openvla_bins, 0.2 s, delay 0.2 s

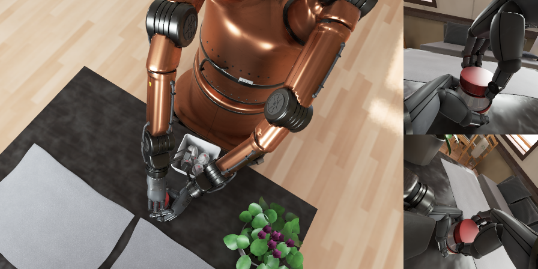R -124 188 1049, -11 39 91, -1 92 -39, 49, tips 12 13 105, 18 74 105, 2 74 105, -11 68 102. L -140 215 1098, -90 5 44, 14 -91 39, 62, tips 13 -2 104, 18 -80 107, 4 -73 106, -10 -75 102. Camera 1597, 12 -39 -91

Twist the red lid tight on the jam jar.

127 128 128 123 143 163 108 128 128 128 128 128 128 128 128 128 128 128 128 128 128 128 128 128 128 148 128 128 128 128 128 128 128 128 128 128 128 128
